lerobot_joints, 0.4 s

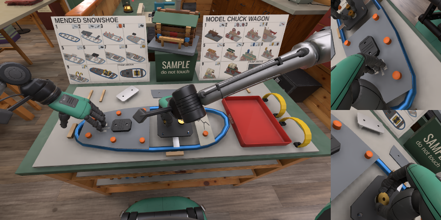R joints 122 31 -125 130 50 -61 100, 410 -30 881, -1 -1 -100, 97 23 -1, 17, tips 17 29 124, 24 61 125, 6 62 124, -9 40 61, -21 40 55. L joints 32 65 -24 116 90 -88 -54, 397 265 883, 0 23 -97, 0 97 23, 96, tips 15 12 123, 21 -106 124, 4 -107 125, -13 -107 122, -28 -104 102. Torso joints 230. Base. Head -3 43. Camera 140 -5 1276, 63 -4 -78, -6 -100 1
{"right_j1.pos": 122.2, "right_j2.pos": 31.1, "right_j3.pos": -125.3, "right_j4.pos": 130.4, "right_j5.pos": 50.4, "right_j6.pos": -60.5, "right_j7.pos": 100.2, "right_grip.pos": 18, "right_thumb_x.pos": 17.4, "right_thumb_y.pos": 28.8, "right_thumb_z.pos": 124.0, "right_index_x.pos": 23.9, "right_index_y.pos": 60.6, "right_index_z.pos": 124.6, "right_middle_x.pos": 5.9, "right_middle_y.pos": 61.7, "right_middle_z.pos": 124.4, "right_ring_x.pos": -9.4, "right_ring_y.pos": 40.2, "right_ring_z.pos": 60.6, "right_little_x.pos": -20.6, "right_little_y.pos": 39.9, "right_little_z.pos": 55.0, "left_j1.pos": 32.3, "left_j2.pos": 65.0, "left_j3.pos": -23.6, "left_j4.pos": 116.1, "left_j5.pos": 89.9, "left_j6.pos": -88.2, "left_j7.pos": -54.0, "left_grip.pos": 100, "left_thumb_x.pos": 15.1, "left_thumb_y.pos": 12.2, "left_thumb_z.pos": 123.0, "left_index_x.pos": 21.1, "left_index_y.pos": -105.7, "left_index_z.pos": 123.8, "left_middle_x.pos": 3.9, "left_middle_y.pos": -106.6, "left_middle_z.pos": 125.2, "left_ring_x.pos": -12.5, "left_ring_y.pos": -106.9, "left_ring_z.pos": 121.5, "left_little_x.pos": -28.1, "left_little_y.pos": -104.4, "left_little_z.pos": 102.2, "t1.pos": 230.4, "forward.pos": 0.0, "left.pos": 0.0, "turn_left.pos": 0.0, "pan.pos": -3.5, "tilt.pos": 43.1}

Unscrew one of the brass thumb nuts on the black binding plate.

{"right_j1.pos": 129.3, "right_j2.pos": 36.8, "right_j3.pos": -136.2, "right_j4.pos": 124.9, "right_j5.pos": 67.2, "right_j6.pos": -23.7, "right_j7.pos": 45.0, "right_grip.pos": 2, "right_thumb_x.pos": 16.8, "right_thumb_y.pos": 49.6, "right_thumb_z.pos": 117.2, "right_index_x.pos": 22.5, "right_index_y.pos": 52.4, "right_index_z.pos": 122.1, "right_middle_x.pos": 6.0, "right_middle_y.pos": 52.0, "right_middle_z.pos": 120.5, "right_ring_x.pos": -10.4, "right_ring_y.pos": 40.2, "right_ring_z.pos": 57.6, "right_little_x.pos": -21.1, "right_little_y.pos": 40.7, "right_little_z.pos": 51.9, "left_j1.pos": 33.1, "left_j2.pos": 64.1, "left_j3.pos": -25.5, "left_j4.pos": 115.5, "left_j5.pos": 87.4, "left_j6.pos": -89.2, "left_j7.pos": -53.4, "left_grip.pos": 100, "left_thumb_x.pos": 15.1, "left_thumb_y.pos": 12.0, "left_thumb_z.pos": 123.1, "left_index_x.pos": 21.1, "left_index_y.pos": -105.8, "left_index_z.pos": 123.8, "left_middle_x.pos": 3.7, "left_middle_y.pos": -108.1, "left_middle_z.pos": 125.8, "left_ring_x.pos": -12.5, "left_ring_y.pos": -106.9, "left_ring_z.pos": 121.5, "left_little_x.pos": -28.1, "left_little_y.pos": -104.4, "left_little_z.pos": 102.2, "t1.pos": 231.4, "forward.pos": 0.1, "left.pos": -0.1, "turn_left.pos": 0.0, "pan.pos": -3.5, "tilt.pos": 43.0}
